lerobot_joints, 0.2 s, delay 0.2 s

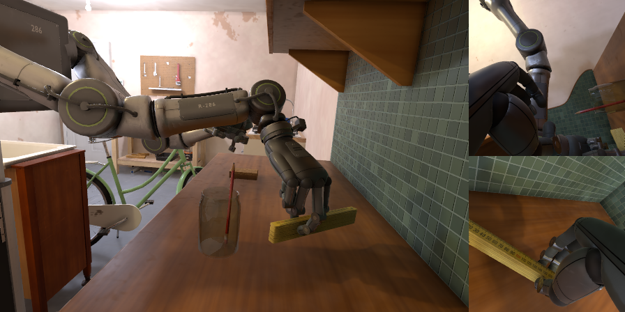R joints 64 2 40 -23 -84 64, 883 -195 83, 0 0 -100, 64 -77 0, 11, tips 18 40 147, 29 69 149, 7 69 149, -12 51 67, -26 50 60. L joints 41 9 72 101 -86 -141, 715 6 206, 48 -86 -18, 82 52 -26, 14, tips 21 -33 128, 20 -78 130, 8 -52 88, -11 -48 78, -25 -47 71. Torso joints 868. Camera 811 -698 310, -12 97 -21, 99 13 5
{"right_j1.pos": 63.6, "right_j2.pos": 2.1, "right_j3.pos": 40.4, "right_j4.pos": -23.0, "right_j5.pos": -84.2, "right_j6.pos": 64.2, "right_grip.pos": 10, "right_thumb_x.pos": 18.3, "right_thumb_y.pos": 39.9, "right_thumb_z.pos": 147.3, "right_index_x.pos": 28.5, "right_index_y.pos": 69.0, "right_index_z.pos": 149.3, "right_middle_x.pos": 6.9, "right_middle_y.pos": 68.6, "right_middle_z.pos": 149.1, "right_ring_x.pos": -11.6, "right_ring_y.pos": 50.9, "right_ring_z.pos": 66.9, "right_little_x.pos": -26.3, "right_little_y.pos": 49.8, "right_little_z.pos": 60.3, "left_j1.pos": 41.4, "left_j2.pos": 9.3, "left_j3.pos": 71.5, "left_j4.pos": 101.0, "left_j5.pos": -86.4, "left_j6.pos": -140.8, "left_grip.pos": 12, "left_thumb_x.pos": 20.6, "left_thumb_y.pos": -33.5, "left_thumb_z.pos": 128.1, "left_index_x.pos": 20.4, "left_index_y.pos": -78.3, "left_index_z.pos": 129.7, "left_middle_x.pos": 7.8, "left_middle_y.pos": -52.2, "left_middle_z.pos": 88.3, "left_ring_x.pos": -11.4, "left_ring_y.pos": -48.0, "left_ring_z.pos": 78.5, "left_little_x.pos": -25.2, "left_little_y.pos": -46.7, "left_little_z.pos": 70.6, "t1.pos": 868.3}

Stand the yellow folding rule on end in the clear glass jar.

{"right_j1.pos": 62.5, "right_j2.pos": 2.4, "right_j3.pos": 44.8, "right_j4.pos": -23.9, "right_j5.pos": -84.9, "right_j6.pos": 59.4, "right_grip.pos": 0, "right_thumb_x.pos": 21.1, "right_thumb_y.pos": 65.6, "right_thumb_z.pos": 137.2, "right_index_x.pos": 25.8, "right_index_y.pos": 55.1, "right_index_z.pos": 144.2, "right_middle_x.pos": 6.3, "right_middle_y.pos": 55.0, "right_middle_z.pos": 142.9, "right_ring_x.pos": -11.7, "right_ring_y.pos": 51.3, "right_ring_z.pos": 66.8, "right_little_x.pos": -25.6, "right_little_y.pos": 49.1, "right_little_z.pos": 60.6, "left_j1.pos": 41.4, "left_j2.pos": 9.3, "left_j3.pos": 71.6, "left_j4.pos": 101.0, "left_j5.pos": -86.4, "left_j6.pos": -140.7, "left_grip.pos": 12, "left_thumb_x.pos": 20.6, "left_thumb_y.pos": -33.3, "left_thumb_z.pos": 128.1, "left_index_x.pos": 20.2, "left_index_y.pos": -78.4, "left_index_z.pos": 129.6, "left_middle_x.pos": 7.8, "left_middle_y.pos": -52.0, "left_middle_z.pos": 88.0, "left_ring_x.pos": -11.5, "left_ring_y.pos": -47.7, "left_ring_z.pos": 78.1, "left_little_x.pos": -25.3, "left_little_y.pos": -46.5, "left_little_z.pos": 70.4, "t1.pos": 868.4}
